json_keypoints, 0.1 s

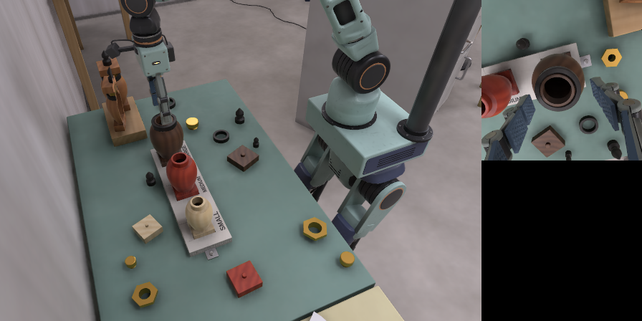R 512 -148 1090, 0 1 -100, 1 -100 -1, 77. Base. Camera 633 652 1673, -28 -65 -70, -92 40 0
{"arm": {"points": [512.6, -149.4, 1209.6, 512.2, -99.6, 1090.0, 512.8, -197.1, 1089.2]}, "base": [0.0, 0.0, 0.000]}

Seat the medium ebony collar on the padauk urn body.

{"arm": {"points": [505.6, -179.1, 1222.6, 504.9, -129.2, 1103.1, 505.5, -226.6, 1102.1]}}
